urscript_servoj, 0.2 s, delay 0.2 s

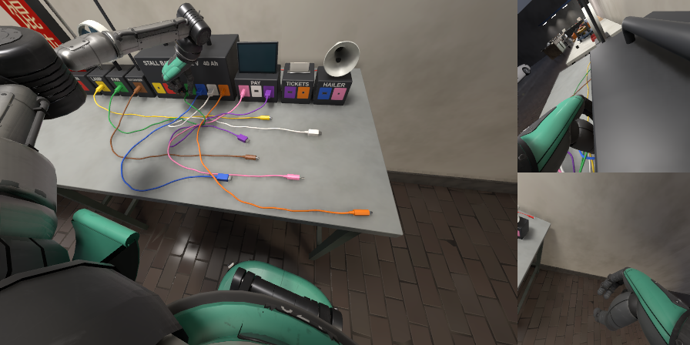R joints 150 84 -85 113 -90 109 -139, 393 -386 360, 1 1 -100, 96 -27 0, 24, tips 15 27 124, 24 66 125, 6 66 125, -10 40 66, -21 39 59. L joints 108 52 -104 68 62 -101 127, 591 491 54, 10 8 -99, 34 -94 -4, 6, tips 14 -35 124, 24 -57 126, 6 -56 125, -10 -43 56, -22 -42 51. Torso joints 177. Base. Head 21 46. Camera 162 29 387, 48 25 -84, 35 -93 -8
servoj([2.6098, 1.4695, -1.4759, 1.9806, -1.5740, 1.9018, -2.4267]) # right
rq_move(192) # right
set_thumb([0.015, 0.027, 0.124]) # right
set_index([0.024, 0.066, 0.125]) # right
set_middle([0.006, 0.066, 0.125]) # right
set_ring([-0.010, 0.040, 0.066]) # right
set_little([-0.021, 0.039, 0.059]) # right
servoj([1.8848, 0.8996, -1.8228, 1.1875, 1.0784, -1.7604, 2.2125]) # left
rq_move(238) # left
set_thumb([0.014, -0.035, 0.124]) # left
set_index([0.024, -0.057, 0.126]) # left
set_middle([0.006, -0.056, 0.125]) # left
set_ring([-0.010, -0.043, 0.056]) # left
set_little([-0.022, -0.042, 0.051]) # left
set_torso([0.177])
set_base([0.000, 0.000, 0.0000])
set_head([0.3706, 0.8008])

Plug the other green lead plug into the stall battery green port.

servoj([2.6082, 1.4679, -1.4774, 1.9786, -1.5751, 1.8999, -2.4271]) # right
set_middle([0.006, 0.067, 0.125]) # right
servoj([1.8823, 0.8853, -1.8206, 1.1651, 1.0774, -1.7525, 2.2050]) # left
rq_move(255) # left
set_thumb([0.018, -0.060, 0.114]) # left
set_index([0.021, -0.044, 0.120]) # left
set_middle([0.006, -0.046, 0.120]) # left
set_ring([-0.010, -0.043, 0.055]) # left
set_little([-0.021, -0.041, 0.051]) # left
set_base([0.000, 0.000, -0.0004])
set_head([0.3694, 0.8008])
